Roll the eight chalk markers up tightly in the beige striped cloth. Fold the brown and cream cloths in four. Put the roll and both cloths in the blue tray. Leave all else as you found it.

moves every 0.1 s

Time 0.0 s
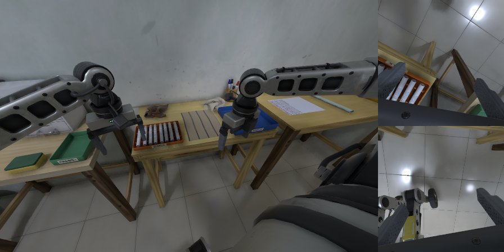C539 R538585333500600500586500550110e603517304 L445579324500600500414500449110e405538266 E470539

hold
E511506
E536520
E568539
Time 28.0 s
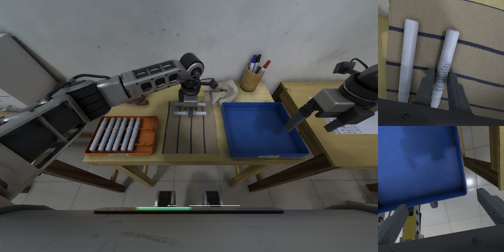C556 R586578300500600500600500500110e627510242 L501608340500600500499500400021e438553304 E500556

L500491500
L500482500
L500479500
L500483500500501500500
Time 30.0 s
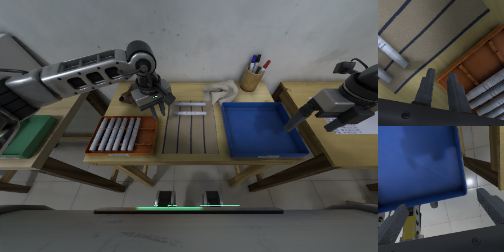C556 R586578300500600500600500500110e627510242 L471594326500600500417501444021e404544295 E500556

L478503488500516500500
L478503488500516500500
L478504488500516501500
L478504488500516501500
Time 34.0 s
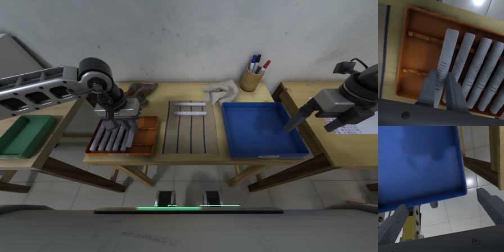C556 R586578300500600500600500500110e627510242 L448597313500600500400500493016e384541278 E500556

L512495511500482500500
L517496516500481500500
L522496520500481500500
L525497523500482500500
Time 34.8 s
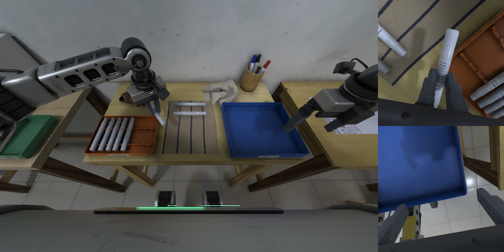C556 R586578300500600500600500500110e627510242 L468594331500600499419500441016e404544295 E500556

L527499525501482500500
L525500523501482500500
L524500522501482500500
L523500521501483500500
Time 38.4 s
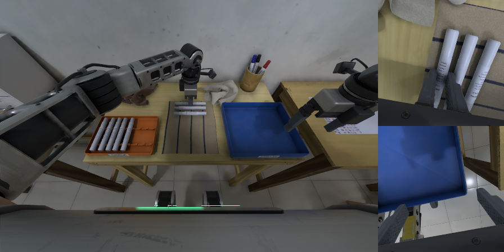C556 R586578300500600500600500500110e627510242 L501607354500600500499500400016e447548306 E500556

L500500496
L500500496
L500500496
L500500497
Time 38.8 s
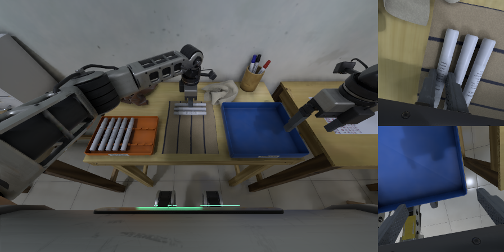C556 R586578300500600500600500500110e627510242 L501608352500600500499500400016e446549306 E500556

L500500497
L500500497
L500500497
L500500497
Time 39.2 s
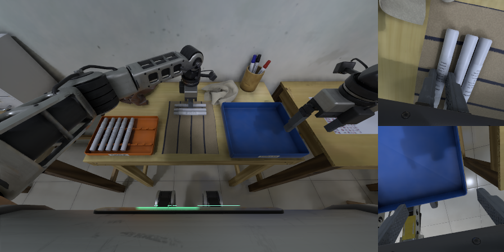C556 R586578300500600500600500500110e627510242 L501608351500600500499500400016e445549306 E500556

L500500497
hold
L500500498
hold
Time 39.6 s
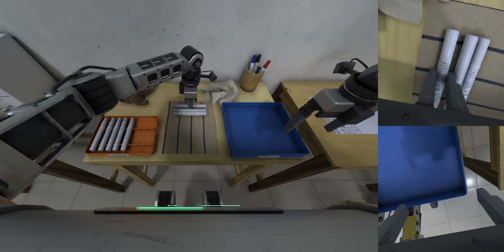C556 R586578300500600500600500500110e627510242 L501608350500600500499500400016e444549306 E500556

L500500498
hold
L500500499
L500500499
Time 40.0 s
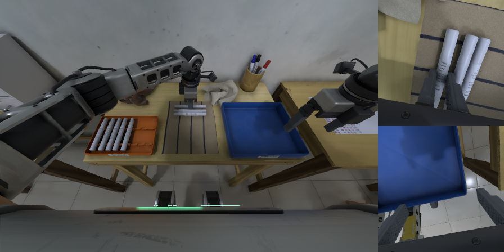C556 R586578300500600500600500500110e627510242 L501608349500600500499500400016e444549306 E500556

hold
L500500499
L500500499
hold
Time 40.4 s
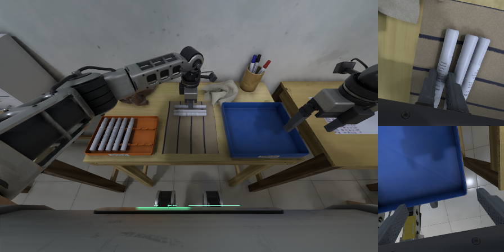C556 R586578300500600500600500500110e627510242 L501607349500600500499500400016e443549306 E500556

hold
hold
hold
L500500499
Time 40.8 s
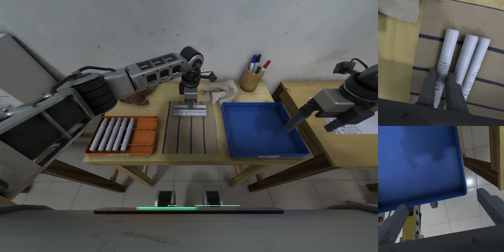C556 R586578300500600500600500500110e627510242 L501608349500600500499500400016e443549306 E500556

L500500497
L500500497
L500500497
hold
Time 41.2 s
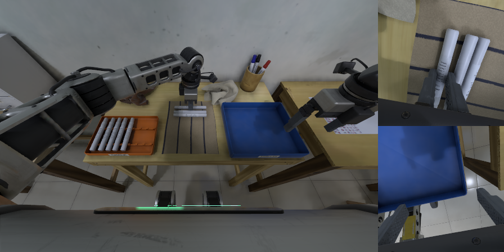C556 R586578300500600500600500500110e627510242 L501607348500600500499500400016e442550306 E500556

L500500498
L500500497
hold
L500500498
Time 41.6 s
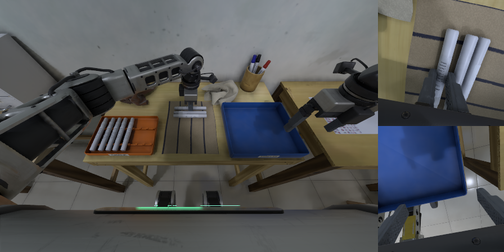C556 R586578300500600500600500500110e627510242 L501608347500600500499500400016e442550306 E500556

L500500498
hold
L500500499
L500500498e500504499
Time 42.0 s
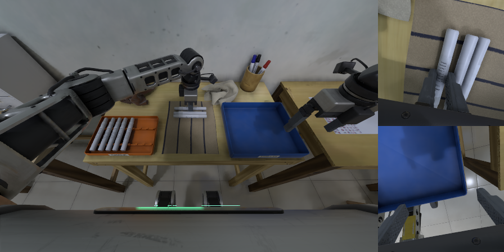C556 R586578300500600500600500500110e627510242 L501608346500600500499500400016e441550305 E500556

hold
L500500499
hold
hold
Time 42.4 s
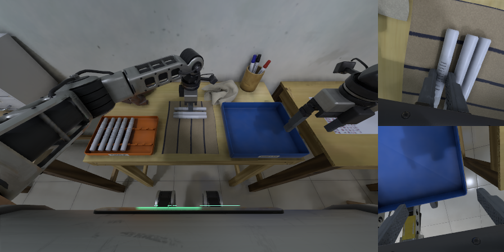C556 R586578300500600500600500500110e627510242 L501608346500600500499500400016e441551305 E500556

hold
L500500500
L500500501
L500501502
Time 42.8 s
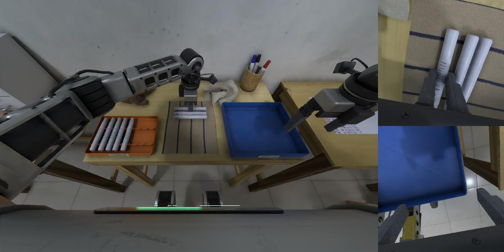C556 R586578300500600500600500500110e627510242 L501608346500600500499500400016e441551305 E500556

L500501502
L500501502
hold
hold
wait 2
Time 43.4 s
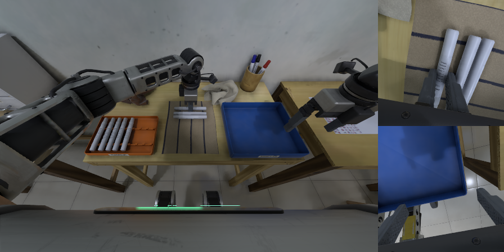C556 R586578300500600500600500500110e627510242 L501608347500600500499500400016e442551305 E500556

L500501500500500500515
L500501500500500500505
hold
hold
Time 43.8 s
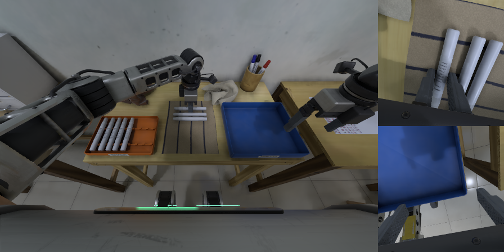C556 R586578300500600500600500500110e627510242 L501608347500600500499500400021e442551305 E500556

hold
hold
hold
hold
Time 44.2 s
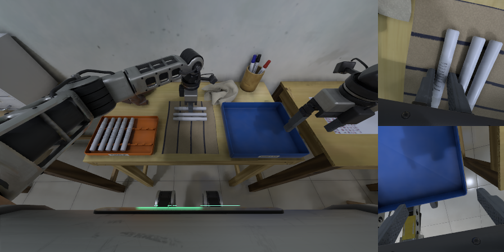C556 R586578300500600500600500500110e627510242 L501608347500600500499500400021e442551305 E500556

hold
hold
hold
L500490500
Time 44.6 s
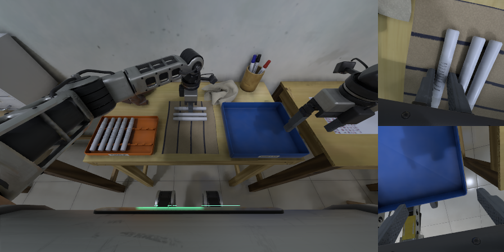C556 R586578300500600500600500500110e627510242 L501608346500600500499500400021e442551305 E500556

L500481500
L500479500
L500484499499501500500
L497488499500507500500
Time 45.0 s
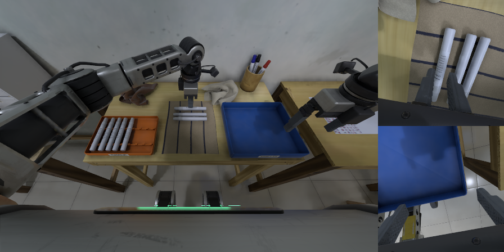C556 R586578300500600500600500500110e627510242 L501600346500600500497500400021e441547306 E500556

L494491497500515500500
L489493494500518500500
L484494492500519500500
L480495490500519500500
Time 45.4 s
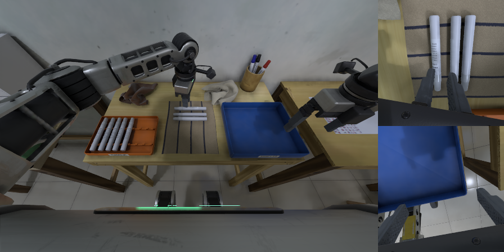C556 R586578300500600500600500500110e627510242 L495597344500600501471501404021e435546306 E500556

L477495488500519500500
L474496486499518500500
L472496485499518500500
L472497484500519500500
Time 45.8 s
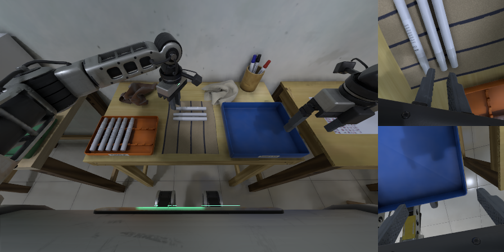C556 R586578300500600500600500500110e627510242 L484595338501600500446501416021e422545304 E500556

L472498484500519500500
L473499485499518501500
L474499486499518501500
L475499486500518500500
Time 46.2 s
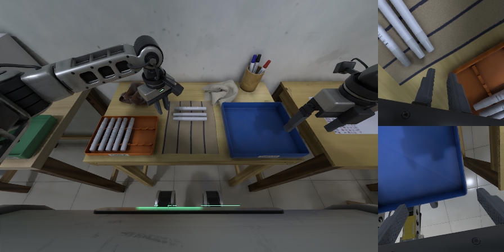C556 R586578300500600500600500500110e627510242 L474594332500600500427500432021e410544299 E500556

L476500487500517500500
L476501487500516500500
L476502486499516500500
L476503485499516500500
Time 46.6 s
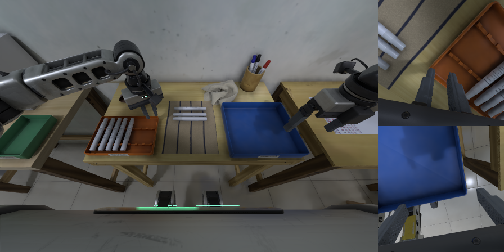C556 R586578300500600500600500500110e627510242 L462595325501600500411500455021e400543293 E500556

L476504486500516501500
L475504486500516501500
L475504485500516500500
L475505484500516500500
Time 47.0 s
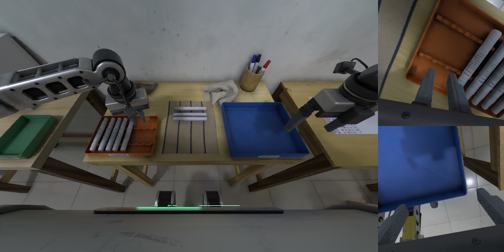C556 R586578300500600500600500500110e627510242 L452596319500600500403500477021e390542284 E500556

L474506484500516500500
L474507485499516500500
L476506486499515500500
L485504491500509500500
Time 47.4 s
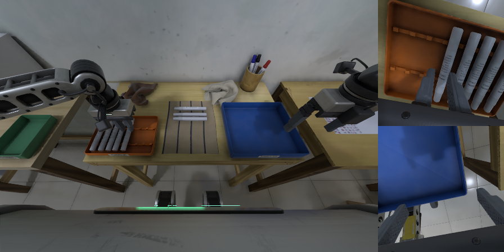C556 R586578300500600500600500500110e627510242 L441599313500600500400500500021e382540274 E500556

hold
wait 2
L500500500
hold
L500504500
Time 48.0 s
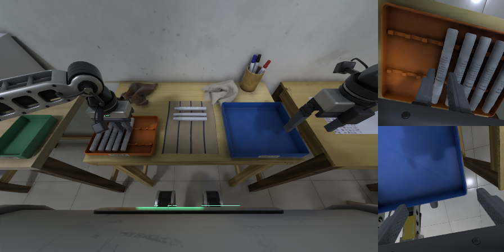C556 R586578300500600500600500500110e627510242 L441599312500600500400500500021e381540272 E500556

L500508500
L500510500500501500500
L499509500
L499509500
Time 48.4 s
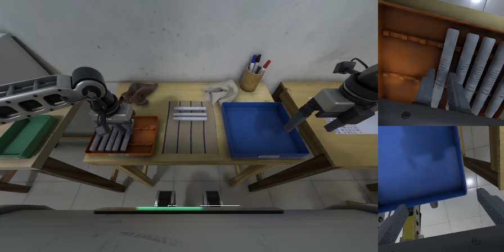C556 R586578300500600500600500500110e627510242 L441603312500600500400500501021e381541272 E500556

L500509500
L500506500
hold
hold
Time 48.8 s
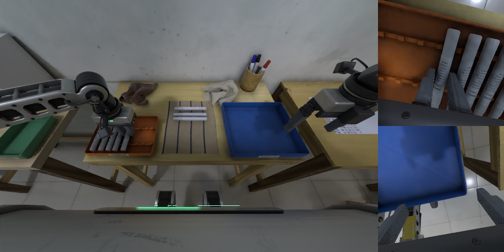C556 R586578300500600500600500500110e627510242 L441605312500600500400500501021e381542272 E500556

hold
L500500500500500500496
hold
L500500500500500500496
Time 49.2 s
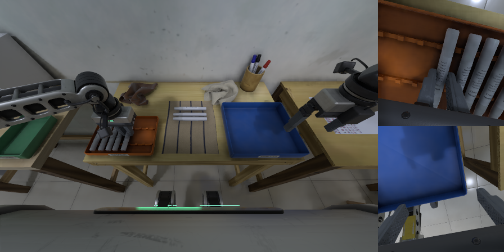C556 R586578300500600500600500500110e627510242 L441605312500600500400500501017e381542272 E500556

hold
L500500500500500500496
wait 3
L500491500
L500482500
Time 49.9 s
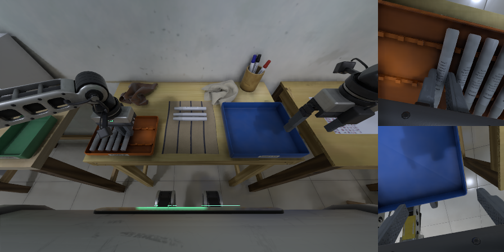C556 R586578300500600500600500500110e627510242 L440604312500600500400500501016e381542272 E500556

L500481500
L501485500500498500500
L504490501500492500500
L507493502500485500500
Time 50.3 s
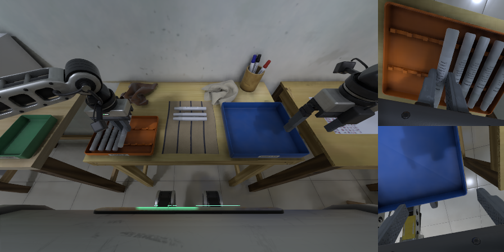C556 R586578300500600500600500500110e627510242 L441597313500600500400500496016e381540273 E500556

L513495503499482500500
L519496505500482500500
L524497507500482500500
L527497508500481500500
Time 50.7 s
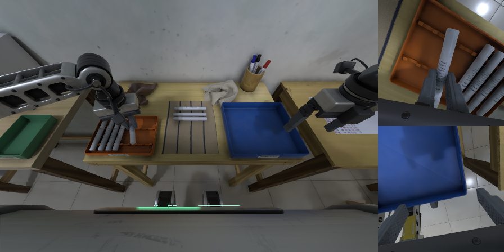C556 R586578300500600500600500500110e627510242 L447596314500600500404500473016e386541279 E500556

L530497508500481500500
L532497508500481500500
L533498508500482500500
L532499508501482500500
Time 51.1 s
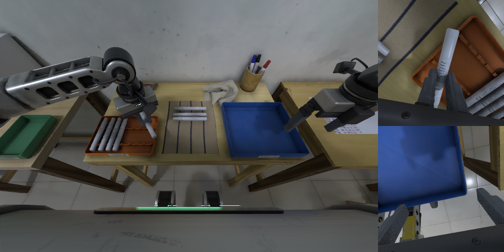C556 R586578300500600500600500500110e627510242 L460594318500600500415500447016e396544289 E500556

L530499506501481500500
L528499505500481499500
L527500505500482499500
L526501505500484500500
